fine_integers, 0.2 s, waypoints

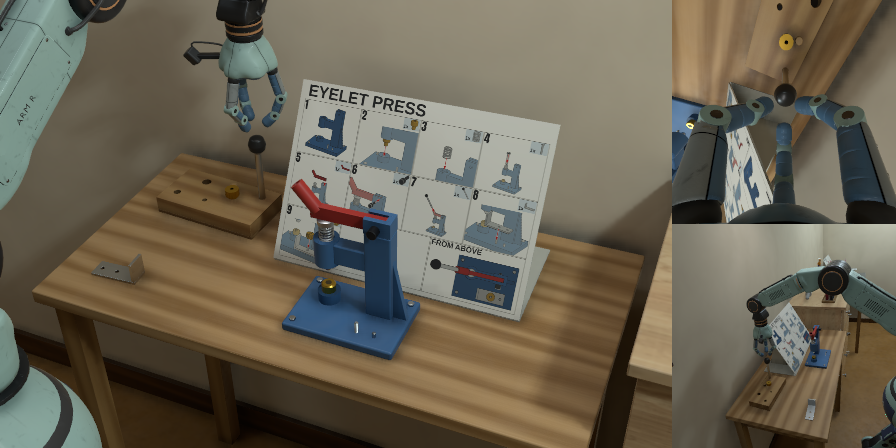R 599 -134 974, -1 -1 -100, 95 -30 0, 26, tips 0 -21 146, 18 11 147, -18 11 147. Base. Camera -668 -692 1748, 77 26 -59, 29 -96 -4
59890,-13373,97397,25370,18518,-143,2637,0,-2094,14639,1830,1096,14685,-1834,1080,14686,0,0,0

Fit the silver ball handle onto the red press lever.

59901,-13333,97095,25367,18466,-46,2686,0,-2049,14642,1833,1092,14680,-1830,1080,14691,-2,-1,0
